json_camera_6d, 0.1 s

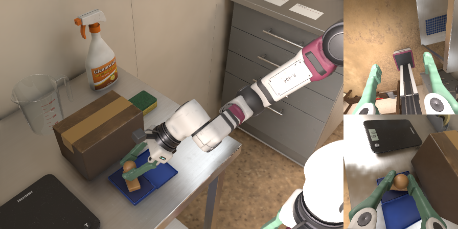R -106 133 887, -71 61 35, -25 -69 68, 24. L 194 217 556, 0 71 71, -73 -48 48, 100. Camera 793, 0 -71 -71
{"right": {"position": [-0.106, 0.133, 0.887], "rotation": [-0.658, -0.399, -0.639, -0.249, -0.686, 0.684], "gripper": 0.024}, "left": {"position": [0.194, 0.217, 0.556], "rotation": [-0.679, 0.520, -0.518, -0.734, -0.480, 0.481], "gripper": 0.100}}

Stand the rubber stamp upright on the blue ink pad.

{"right": {"position": [-0.106, 0.135, 0.890], "rotation": [-0.663, -0.396, -0.635, -0.248, -0.684, 0.686], "gripper": 0.056}, "left": {"position": [0.193, 0.218, 0.556], "rotation": [-0.679, 0.521, -0.517, -0.734, -0.480, 0.481], "gripper": 0.100}}
